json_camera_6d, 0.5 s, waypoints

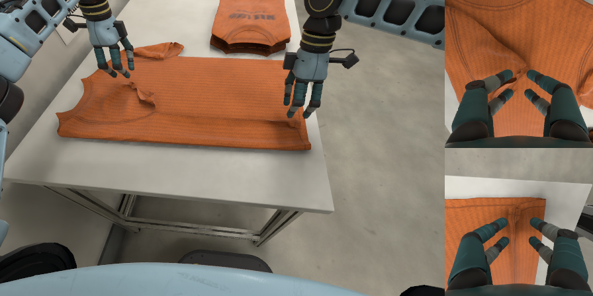R 180 -101 494, -1 72 69, -6 69 -72, 34, tips 19 -25 131, 19 25 131, -19 25 131, -19 -25 131. L -279 -220 567, 0 59 81, 6 -80 59, 21, tips 18 20 131, 19 -17 130, -19 -17 130, -19 18 130. Base. Head 6 57. Camera 1238, 0 -54 -84
{"right": {"position": [0.180, -0.101, 0.494], "rotation": [0.998, 0.051, -0.033, -0.059, 0.691, -0.720], "gripper": 0.034, "thumb": [0.019, -0.025, 0.131], "index": [0.019, 0.025, 0.131], "middle": [-0.019, 0.025, 0.131], "ring": [-0.019, -0.025, 0.131]}, "left": {"position": [-0.279, -0.220, 0.567], "rotation": [-0.998, -0.052, 0.033, 0.061, -0.804, 0.591], "gripper": 0.021, "thumb": [0.018, 0.020, 0.131], "index": [0.019, -0.017, 0.130], "middle": [-0.019, -0.017, 0.130], "ring": [-0.019, 0.018, 0.130]}, "base": [0.000, 0.000, 0.000], "head": [0.100, 1.000]}

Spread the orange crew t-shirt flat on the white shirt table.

{"right": {"position": [0.237, -0.210, 0.510], "rotation": [0.914, -0.385, 0.129, 0.406, 0.851, -0.333], "gripper": 0.035, "thumb": [0.019, -0.025, 0.131], "index": [0.019, 0.025, 0.131], "middle": [-0.019, 0.025, 0.131], "ring": [-0.019, -0.026, 0.131]}, "left": {"position": [-0.260, -0.258, 0.528], "rotation": [-0.911, 0.391, -0.129, -0.411, -0.851, 0.328], "gripper": 0.035, "thumb": [0.019, 0.025, 0.132], "index": [0.019, -0.026, 0.131], "middle": [-0.019, -0.026, 0.131], "ring": [-0.019, 0.026, 0.131]}, "base": [0.000, 0.000, 0.000], "head": [0.100, 1.000]}
